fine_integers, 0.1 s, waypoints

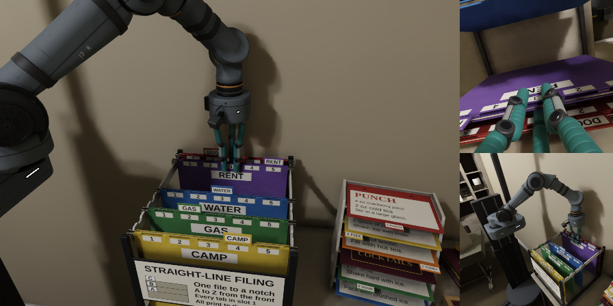R 504 362 260, 0 0 -100, -87 -49 0, 21. Camera 611 -329 674, -14 87 -47, 99 15 -2
50364,36200,25994,-27109,15853,-2,2086

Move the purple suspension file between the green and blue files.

50364,36200,26194,-27103,15871,-56,1309
